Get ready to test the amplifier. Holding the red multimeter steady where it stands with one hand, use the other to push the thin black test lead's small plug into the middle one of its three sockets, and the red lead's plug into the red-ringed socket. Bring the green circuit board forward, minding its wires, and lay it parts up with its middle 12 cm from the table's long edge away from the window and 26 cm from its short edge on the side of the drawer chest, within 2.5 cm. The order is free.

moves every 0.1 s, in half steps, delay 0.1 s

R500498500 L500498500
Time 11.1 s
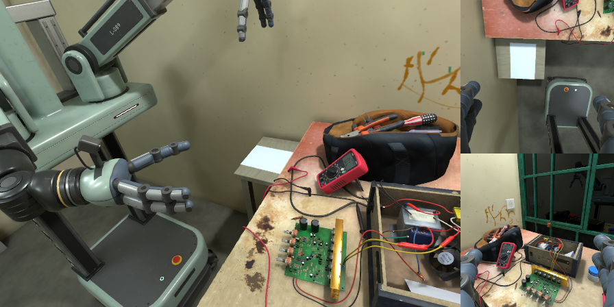C534 R470565330599507515515497401126t500425646i512574647m488574647e392556339 L512537443500600500447500415126t500575645i512426647m488426647e489487447

R500504500 L500504500
R500516500e500516500 L500516500e500518500
R500532500e500534500 L500534500e500534500
R500550500e500550500 L500550500e500552500
R500562500e500560500 L500560500e498560501
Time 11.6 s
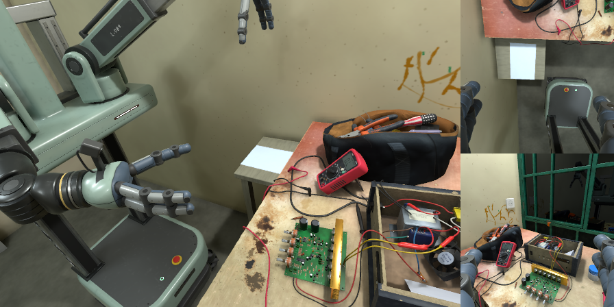C534 R470567330599507515515497401126t500425646i512574647m488574647e392558339 L512540443500600500447500415126t500575645i512426647m488426647e489489447

R500564500e500564500 L500562500e500562500
R500554500e500556500 L500554500e500556500
R499552498e500554500 L500552500e500554500
R499552498e500554500 L497552499e497554499
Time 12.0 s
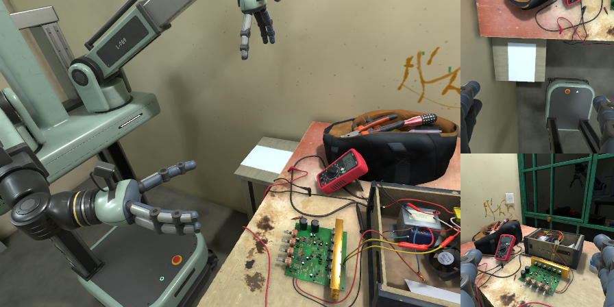C534 R470577331599507515515497401126t500425646i512574647m488574647e392568339 L512550443500600500447500415126t500575645i512426647m488426647e489499447

R499554498e500556500 L497554499e498556501
R500550500e500552500 L499550498e500552500
R498538501e498542501 L500538500e502542499
hold
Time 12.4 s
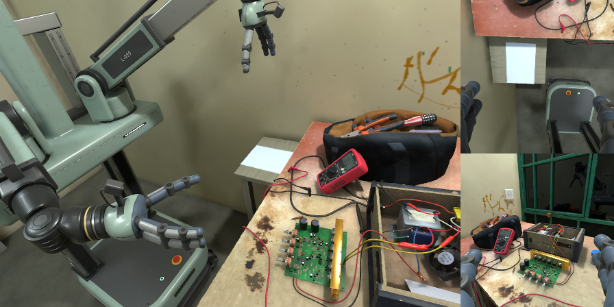C534 R470586330599507515515497401126t500425646i512574647m488574647e392577338 L511559443500600500447500415126t500575645i512426647m488426647e489508447

hold
R500500500
hold
hold
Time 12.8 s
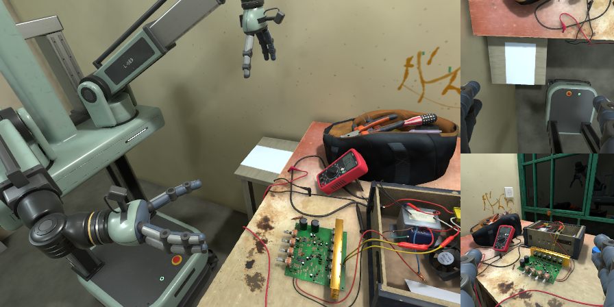C534 R470589330599507515515497401126t500425646i512574647m488574647e392580339 L511561443500600500447500415126t500575645i512426647m488426647e489511447

hold
Rt500501500i500499500m500499500 Lt500499500i500501500m500501500
R502500503501500502500t500512500i500488500m500488500 L502500496t500488500i500512500m500512500
R506500506502502503500 L505502493499498498500
R515500514505502509500t500511499i500489499m500489499 L511508482497496495500t500489500i500511500m500511500
R523502519508502514500t500507499i500490499m500490499 L517512474495494491500t500492499i500511499m500511499
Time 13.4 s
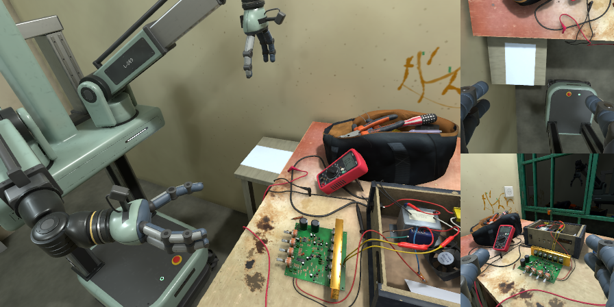C534 R470589331599508515515498401110t500436646i512563647m488563647e392580339 L512562442501600500447500415111t500565646i512437647m488437647e489511447

R531504531511504519500t500506500i500489500m500489500 L524516461495492487500t500494500i500510500m500510500
R541508539514504524500t500506500i500488500m500488500 L532520452494490485500t500494500i500504500m500504500
R546510545515506531500t500506500i500488500m500488500 L536526443493486483500t500494500i500504500m500504500
R551510549516506532500t500507500i500488500m500488500 L540530441492486482500t500499501i500505500m500505500
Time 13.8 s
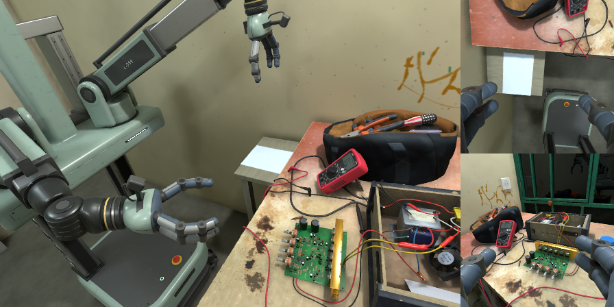C534 R476590336597518514513506401091t500443646i512551647m488551647e396577343 L516565436508600497452501413095t500557646i512445647m488445647e489513443

R552512551516508532500t500508500i500488500m500488500 L541534438489484481500t500501500i500503500m500503500
R552512551516510532500t500509500i500488500m500488500 L541536438489486481500t500498500i500501500m500501500
R552516551516512532500t500509500i500488500m500488500 L541538438489486481500t500492500i500506500m500506500
R552516551516512532500t500509500i500488500m500488500 L541540438489486481500t500497499i500499500m500499500
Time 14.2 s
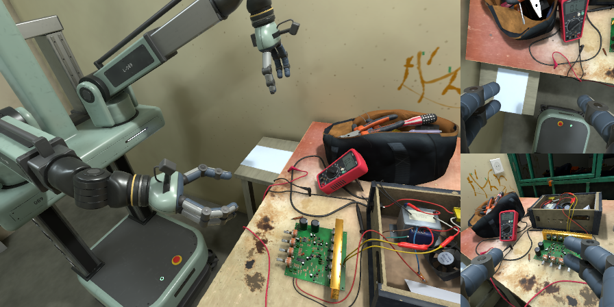C534 R484593344593535512506516402068t500452646i512537647m488537647e405571350 L523571426518598493459501409089t500555646i512449647m488449647e490519437

R553520548516512532500t500509500i500488500m500488500 L540542441489486481500
R553520548515512531500t500511500i500488500m500488500 L538544442487486482500
R551522549515514531500t500512500i500488500m500488500 L538546442488488484500t500501500
R551522549515514531500t500512500i500495500m500495500 L538548442488488484500
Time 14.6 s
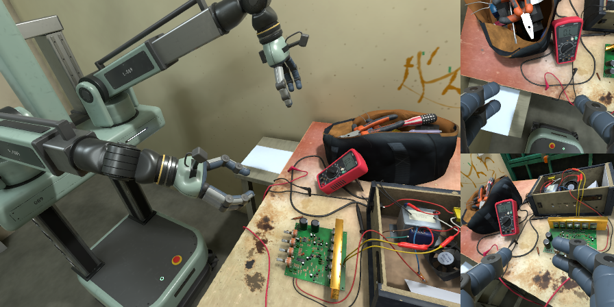C534 R493597352586550509496525403043t500463646i512523647m488523647e416566356 L530578416529595489467499406087t500553645i512448647m488448647e490526431

R550526548515516531500t500512500i500495500m500495500 L536548443488488484500
R550528548512516530500t500513500 L536552445488488484500
R550530548511516528500t500503499i500496499m500496499 L536552445487488485500
R550530548511516528500t500509496i500491497m500491497 L536554445487490485500
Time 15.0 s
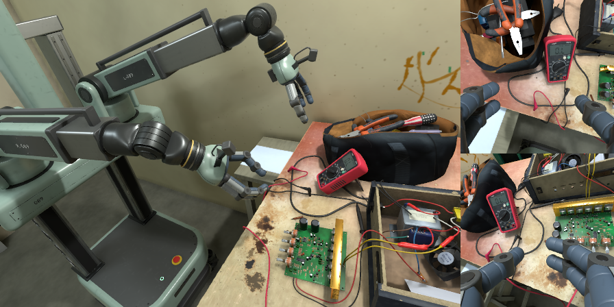C534 R501602360577564507483531406023t500478646i512518647m488518647e429564363 L537586406538591485473496404088t500553645i512448647m488448647e491535425

R549532546511516528500t500503499i500498499m500498499 L535554448487490485500
R549534546511516528500t500510497i500494498m500494498 L533556449487490485500
R546534545509518527500t500513496i500492497m500492497 L531554450489490485500
R547536547509518527500t500498501i500502501m500502501 L530550455490490487500
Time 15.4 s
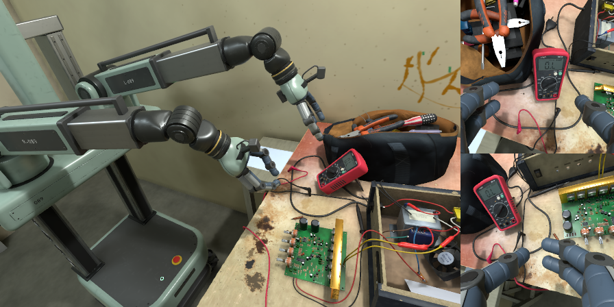C534 R509608368566575505469533411011t500484643i512512645m488512645e442563370 L543595397546587481478490403088t500553645i512448647m488448647e492545419

R546536545507518528500t500495503i500506502m500506502 L524542461491492489500
R547538542508518526500 L519536469492494491500
R544538542507518524500 L515524478494496494500
R541536539506516522500 L510516485
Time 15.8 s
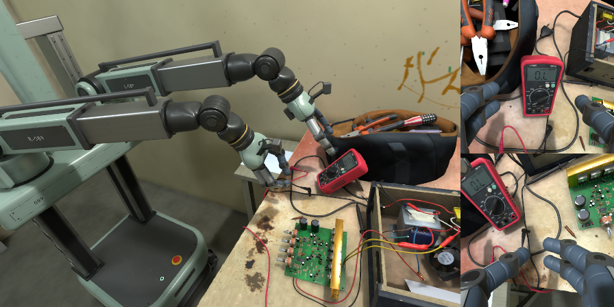C534 R517614375554584502455531416016t500482645i512515646m488515646e457563377 L547603391552583479482487402088t500553645i512448647m488448647e493553415

R536530535505514520500 L505506493497498499500
R529524527504512516500
R521516520502508512500 L499500498499500498500
R512510514502506508500
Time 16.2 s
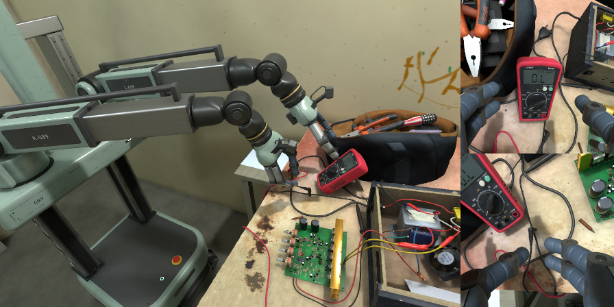C534 R522620381545589500445527421017t500482645i512516646m488516646e469565383 L549604390553582479483486402088t500553645i512448647m488448647e493556413

R507504508
hold
R500500500
hold
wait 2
